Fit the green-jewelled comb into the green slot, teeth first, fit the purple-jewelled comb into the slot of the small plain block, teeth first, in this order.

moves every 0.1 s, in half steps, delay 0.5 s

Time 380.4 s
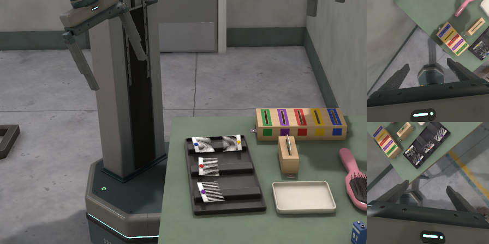C529 R457640562535594495427524436128e361576612 L584624620500600500432500426128e589571704

R619516453498490481500e594576445
R630510459498488483500e607564444
R636506467495486487500e615552446
R641498472492484490500e622536447
R644492479492482492500e628522451
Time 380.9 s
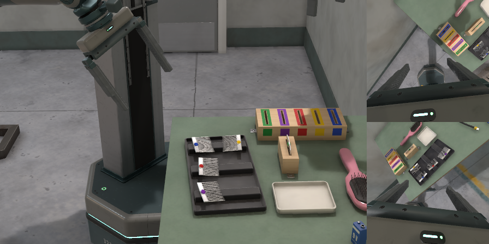C529 R475645550552585495432537437128e369596604 L584624620500600500432500426128e589571704

R647484485489480495500e635512454
R643482493488478499500e638498459
R637480500485476503500e637486465
R628480506484472509500e638472471
R614480511483470513500e632460478
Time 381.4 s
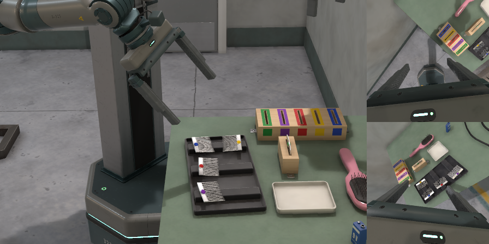C529 R502647542560580499443543430128e390608593 L584624620500600500432500426128e589571705

R601480514482468516500e631452484
R587480515479466520500e625448491
R572480516479466522500e620446496
R558478515478466524500e610444502
R546474512480468524500e603444506
